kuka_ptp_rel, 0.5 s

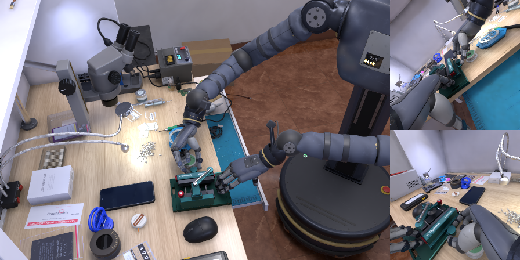R joints 13 47 -6 90 62 -44 42, 609 -368 36, 33 64 -70, 89 -45 1, 13, tips 15 27 124, 15 67 125, 6 43 74, -9 40 66, -21 39 60. L joints 69 -7 -88 63 45 -43 33, 572 -229 17, 12 -13 -98, -65 74 -18, 96, tips 15 12 123, 21 -106 124, 4 -108 125, -13 -107 122, -28 -104 102. Torso joints 592. Camera 1154 75 923, -55 -43 -71, -57 82 -5

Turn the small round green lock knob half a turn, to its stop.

R: PTP_REL {A1 0.28, A2 -0.09, A3 -0.12, A4 -0.23, A5 0.38, A6 -0.39, A7 -0.26}
R: GRIP(13.4)
L: PTP_REL {A1 -0.01, A2 -0.05, A3 0.01, A4 -0.11, A5 0.04, A6 0.02, A7 -0.07}
L: GRIP(89.0)
